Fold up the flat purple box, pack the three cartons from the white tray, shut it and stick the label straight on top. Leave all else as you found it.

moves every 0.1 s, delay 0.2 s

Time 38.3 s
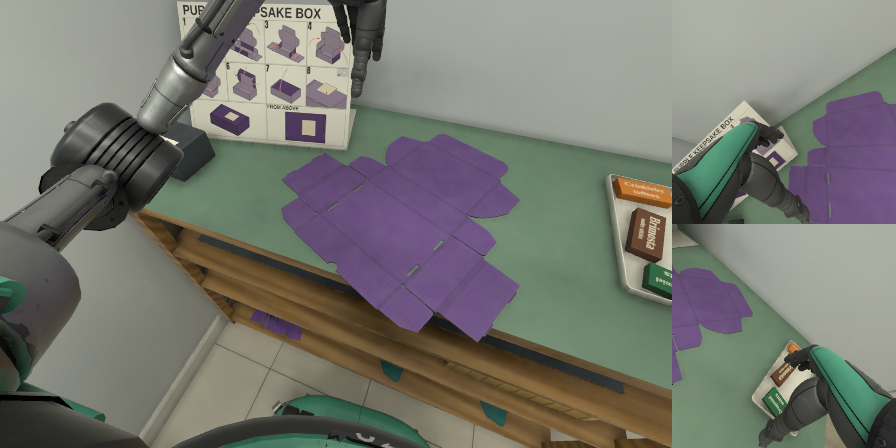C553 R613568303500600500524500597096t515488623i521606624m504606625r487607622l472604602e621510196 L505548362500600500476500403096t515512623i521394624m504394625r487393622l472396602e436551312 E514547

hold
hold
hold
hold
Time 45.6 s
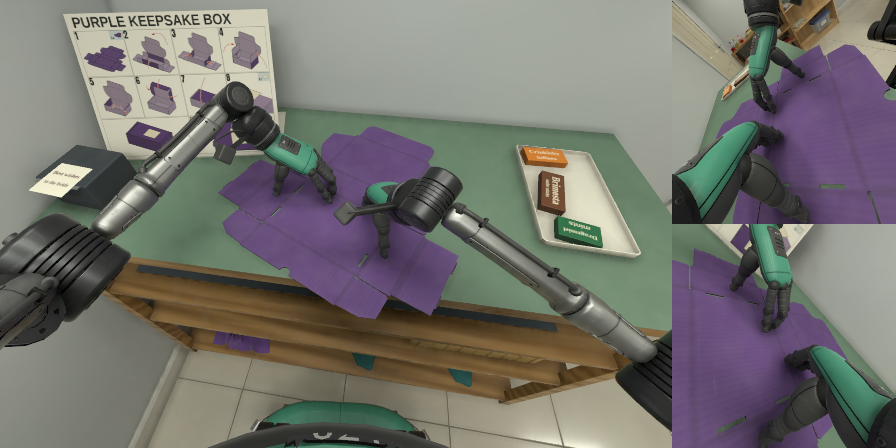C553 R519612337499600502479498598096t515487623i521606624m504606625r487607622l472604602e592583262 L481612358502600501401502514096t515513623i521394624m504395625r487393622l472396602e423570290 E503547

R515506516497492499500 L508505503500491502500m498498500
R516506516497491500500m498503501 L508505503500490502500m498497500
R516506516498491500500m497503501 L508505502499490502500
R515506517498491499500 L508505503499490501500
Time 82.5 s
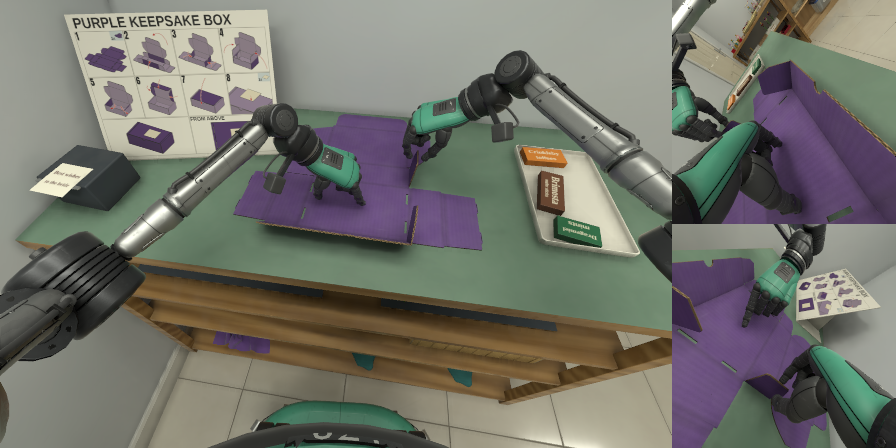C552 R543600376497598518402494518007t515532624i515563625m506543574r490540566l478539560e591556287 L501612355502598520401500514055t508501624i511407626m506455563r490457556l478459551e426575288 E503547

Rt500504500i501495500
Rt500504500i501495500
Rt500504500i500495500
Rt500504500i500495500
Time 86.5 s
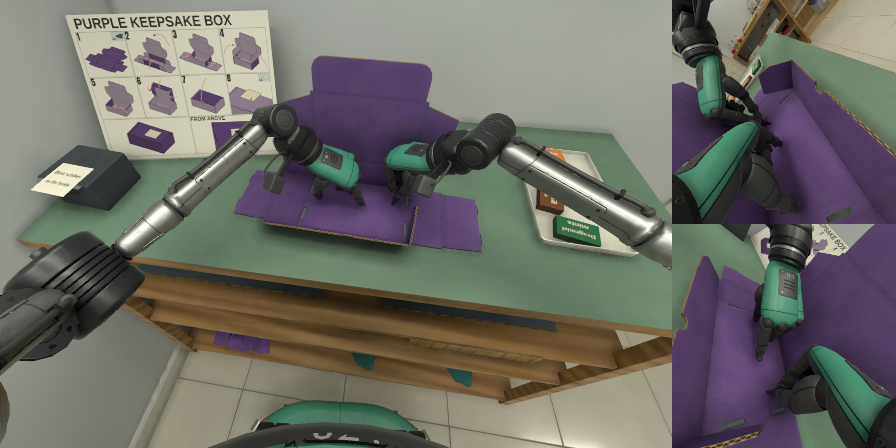C552 R530606355502599511431494572000t513542624i516553626m506545562r490543556l478542550e604564272 L501612356503598520401500515055t508501624i512406627m506455563r490457556l478459551e426575289 E503547

L494507500t507478500i503518501
L493490499t508468499i504528500
R499513502 L492472500498499502500i504526499
L490458502499497500500t502486498i502514497e489485507
L481460505497490498500t501493498i501506497
L479472507495487497500t500526499i499478495m500501511r500503510l501502509
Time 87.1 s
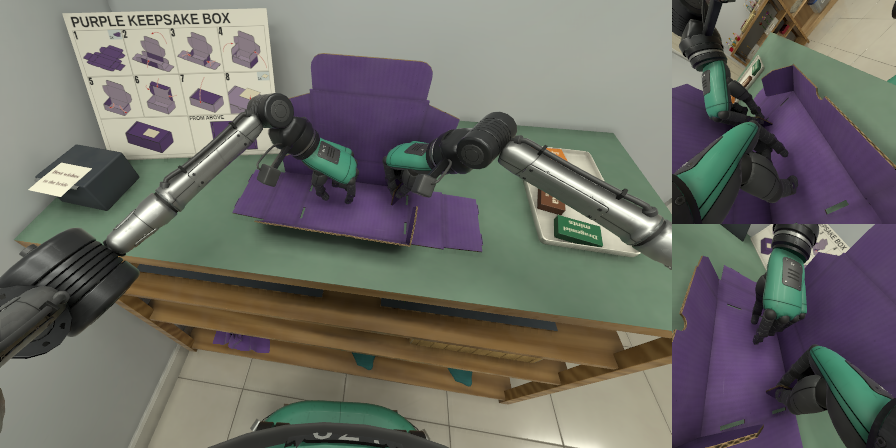C553 R530605354502599511431494572000t513541624i516552626m506545562r490543556l478542550e604563271 L499606353500598518401498514014t515473624i516433627m506455563r490457556l478459551e424573288 E503547

L487488505497492497500t499523494i498482487
L497499503499497499500t499512485i499489484
Lt500494492i500499501m500500502r500500501l500500501
Lt500503498i500497500r500500501
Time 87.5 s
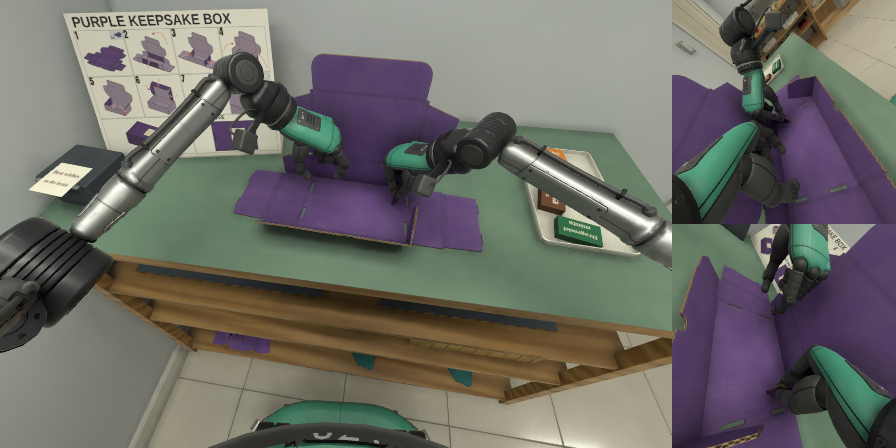C553 R530605354502599511431494572000t513541624i516552626m506545562r490543556l478542550e604564271 L492593355502599515400502501032t516486622i515422620m506457572r490460564l479461558e419570288 E503547

Lt501500495i501502494
R500501502500500500500 L500501502t499502495i501501492
Lt500500496i500500496
hold
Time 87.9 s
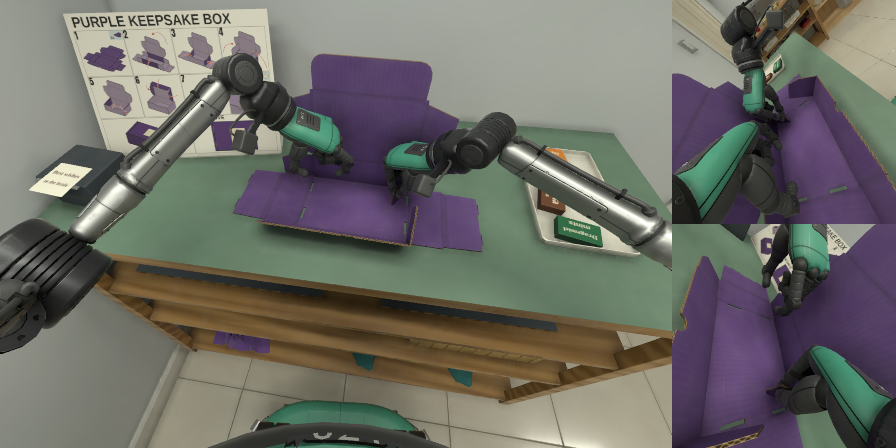C553 R530605354502599511431494572000t513541624i516552626m506545562r490543556l478542550e604564271 L492593355502599515400502500032t516486613i516421613m506457574r490460566l479461559e418570288 E503547

Lt500500499
hold
hold
R500511499498500500500 L510513498501507502500
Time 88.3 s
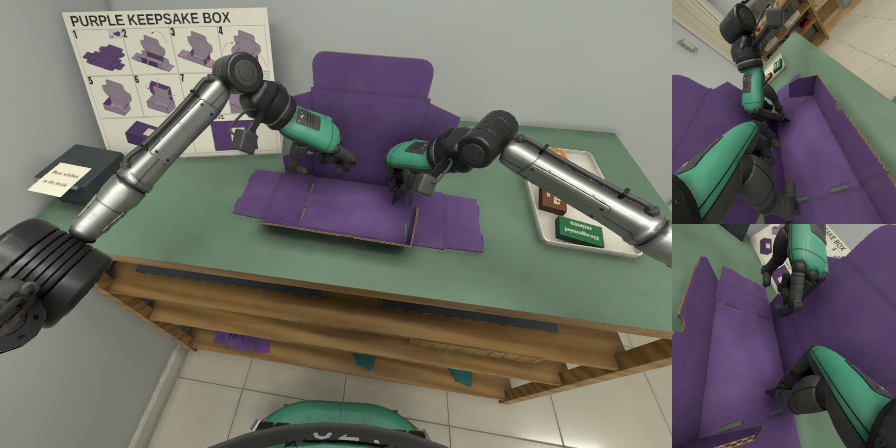C553 R530605354502599511431493572000t514541624i516552626m506545562r490543556l478542550e605563270 L492593354502599514400502500032t516486609i516421609m506457574r490460566l479461559e419570288 E503547

R500516498497499500500 L517521497502511504500
R501516498 L502505501500501501500
L480483508497487496500
L466480512494478493500
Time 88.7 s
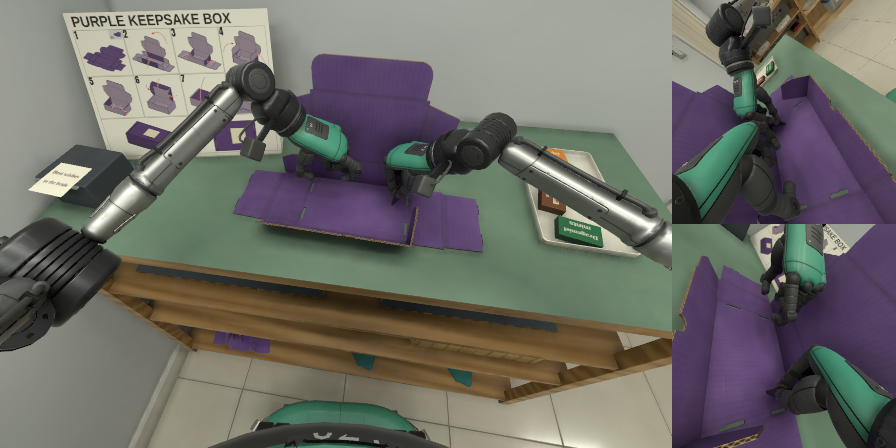C553 R530605354502599511431494572000t513542624i516552626m506545562r490543556l478542550e605564270 L496598354500599516400499508032t516486608i516421609m506457574r490460566l479461559e422570289 E503547

R500515499 L463488513493475492500
L464493514493474492500
L465493515493474492500
L465493515493475492500
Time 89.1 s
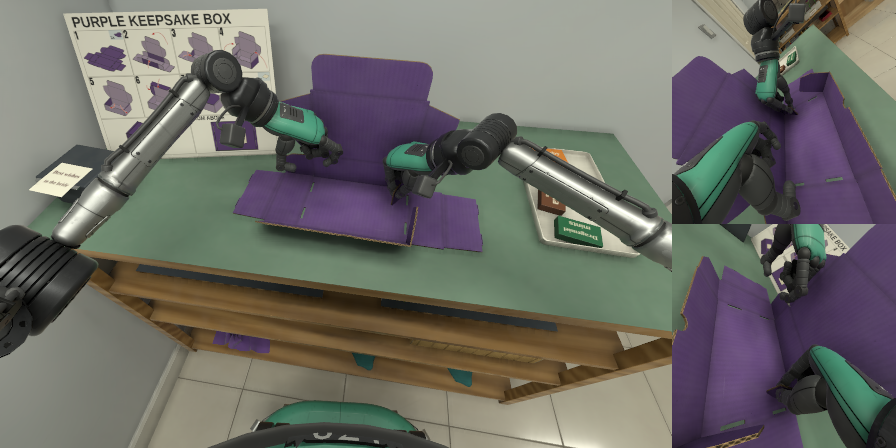C553 R530606354502599511431493572000t513542624i516553626m506545562r490543556l478542550e605564271 L484591357505599510402507481032t516486608i516421609m506457574r490460566l479461559e414570285 E503547

L466495515492475492500
L472498516492475493500
L479500517492475494500
L487503518491475495500
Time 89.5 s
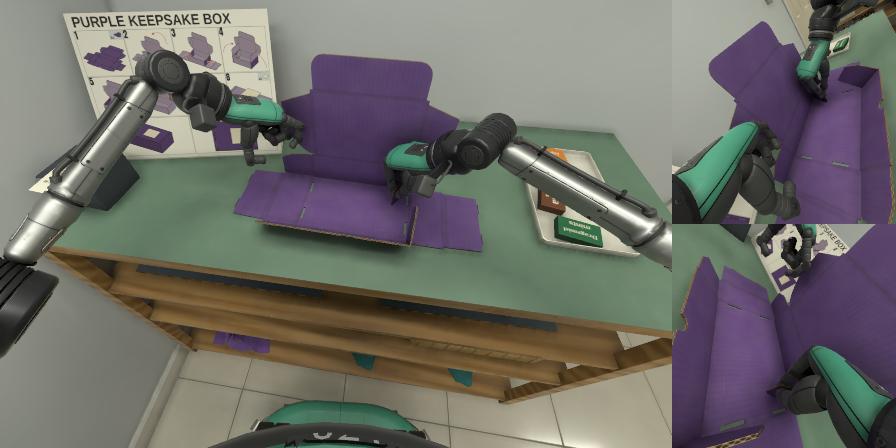C553 R530606354502599511431493572000t513542624i516553626m506545562r490543556l478542550e605564271 L470588362515599503418515445032t516486608i516421609m506457574r490460566l479461559e406571279 E503547

L494506519491474496500
L499509521491474497500
L503511521490475497500
L507517520491477497500
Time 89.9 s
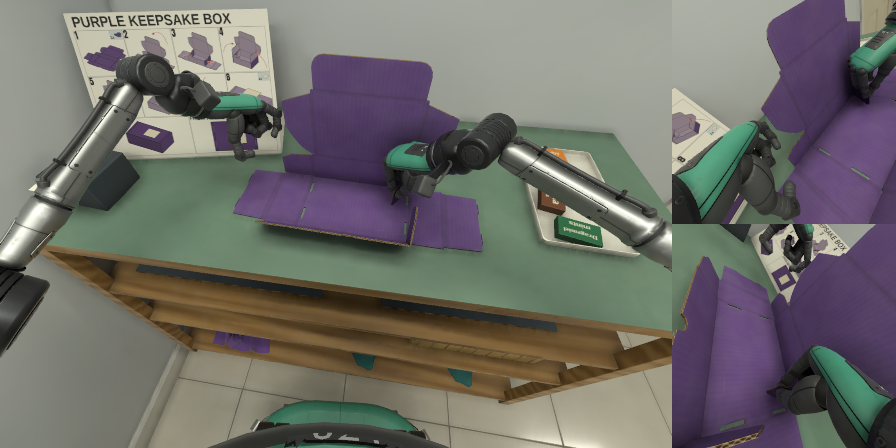C553 R530606354502599511431493572000t513542624i516553626m506545562r490543556l478542550e605564271 L463589369523597498445512417032t516486608i516421609m506457574r490460566l479461559e405571278 E503547

L512525516492479497500
L516533508495487498500
L517538499
L511531486
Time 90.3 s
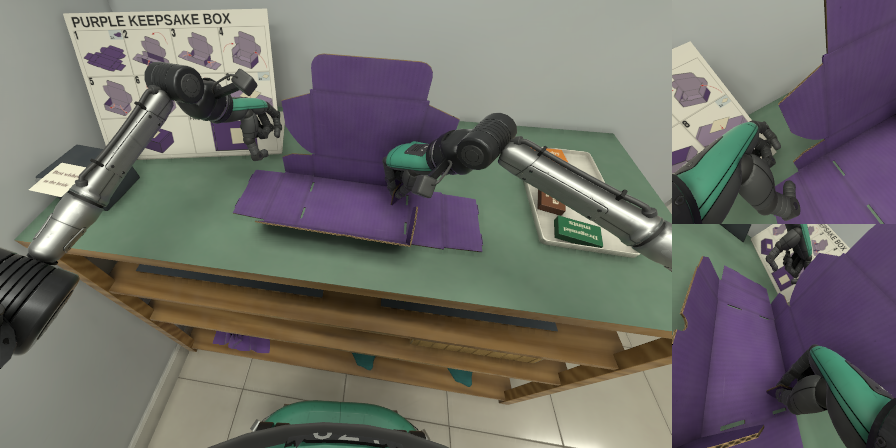C553 R530606354502599511431493572000t513542624i516553626m506545562r490543556l478542550e604564271 L466595376530595494477502403032t516486608i516421609m506457574r490460566l479461559e412573282 E503547

L504519475
R501515499498500499500 L499508468500500501500
L501504464500500502500
L510502467500500506500m500499501
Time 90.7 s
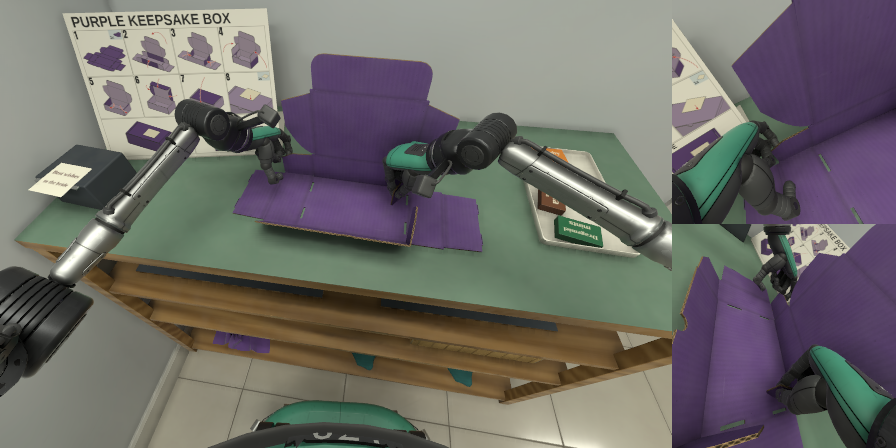C553 R530606354502599511431493572000t513542624i516553626m506545562r490543556l478542550e604564271 L471607371531595495481501402032t516486608i516421609m506457574r490460566l479461559e412578276 E503547

L521501472501500510500
L531501481502501513500
L537501488501501512500i500503500
L540501495501501510500
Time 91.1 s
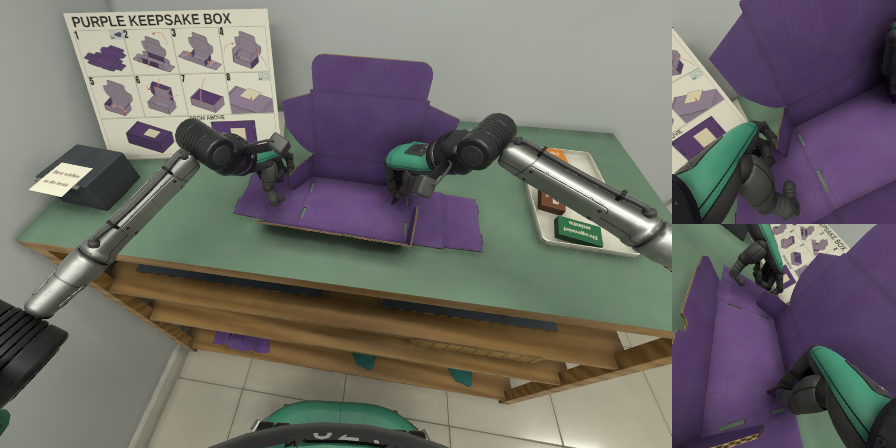C553 R530606354502599511431493572000t513542624i516553626m506545562r490543556l478542550e605564271 L474608357522597497482501402033t515486608i515419609m506456574r490460566l479461559e408581270 E503547

L539500502501502509500e529499522
L538499507501503508500e529496523
L528500512501502508500
L515501510
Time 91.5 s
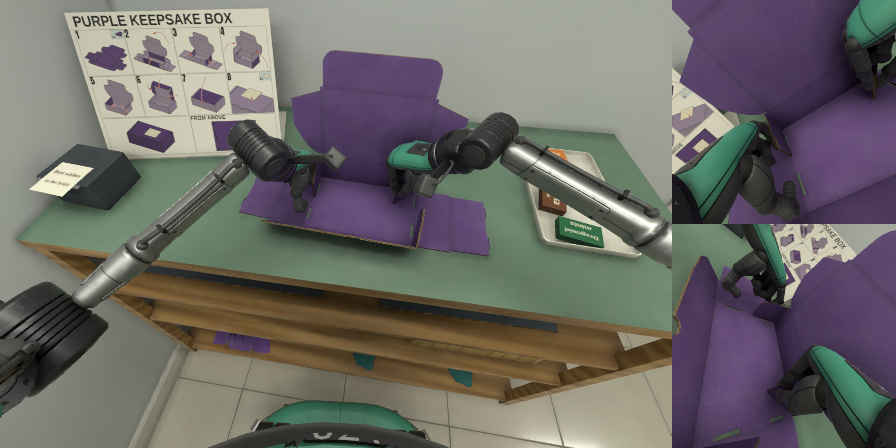C553 R531605354503599512431494572000t513541624i516553626m506545562r490543556l478542550e605564270 L487608354507600499483501401032t515485608i516422609m506456575r490460566l479461559e418582276 E503547

hold
hold
Li500499501
hold
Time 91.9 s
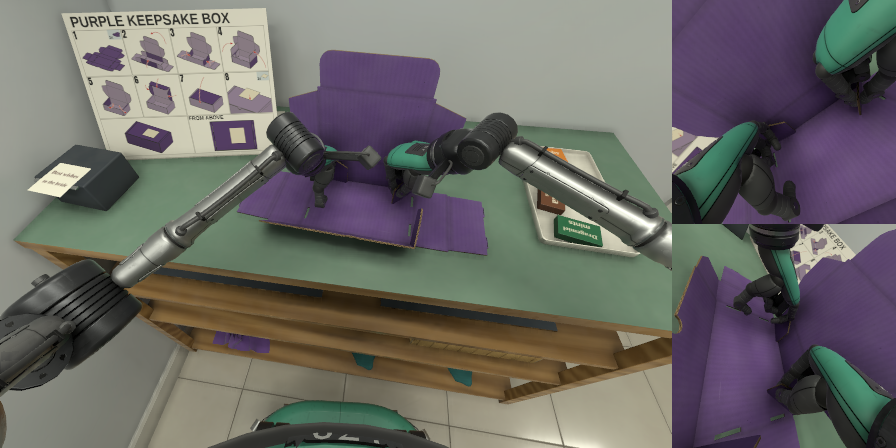C553 R531605354503599512431493572000t513542624i516553626m506545562r490543556l478542550e604564270 L494607357500600500482500402031t515485608i516422609m506456575r490460566l479461559e424581281 E503547

Li500499500
Li500499500
L498503504
Li500498500
hold
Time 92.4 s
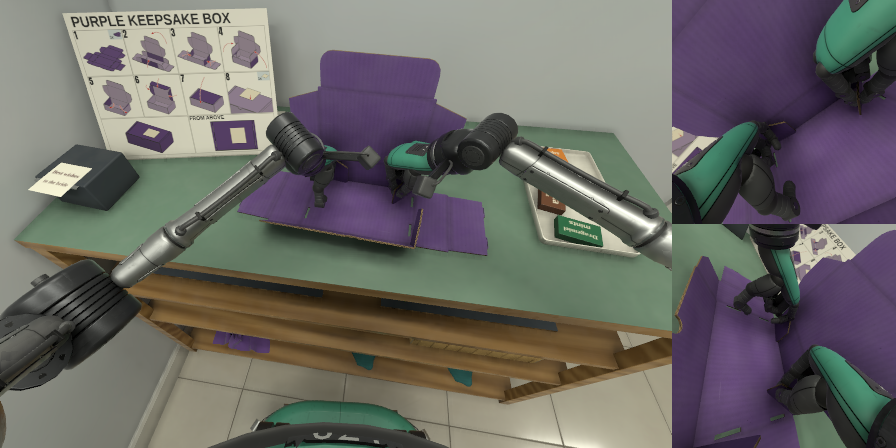C553 R531605354503599512431493572000t513542624i516553626m506545562r490543556l478542550e605564270 L494607357500600500481500402032t515485608i516422609m506456575r490460566l479461559e424581281 E503547

hold
L500488501499500501500i499497499
L499473498499501501500
L493468492499502500500
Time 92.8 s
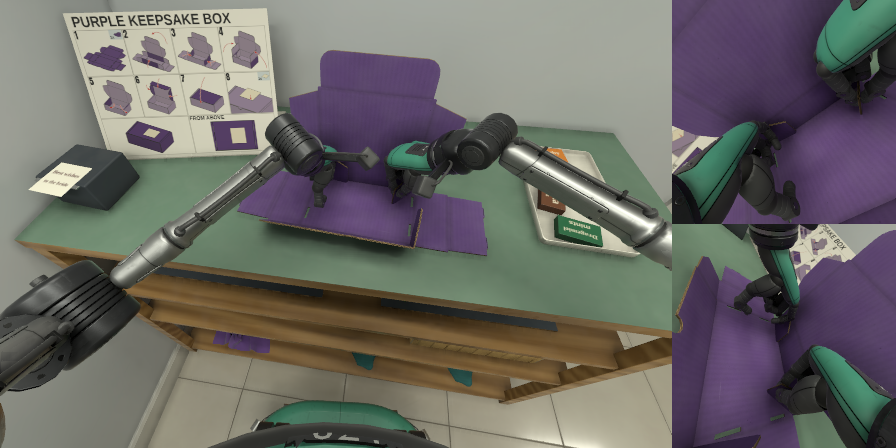C553 R531606354503599512431493572000t513542624i516553626m506545562r490543556l478542550e604564271 L494607357500600501481501402032t515485608i516421609m506456575r490460566l479461559e424581281 E503547

L483474485i500501500
L469486478
L459499473
L454506470
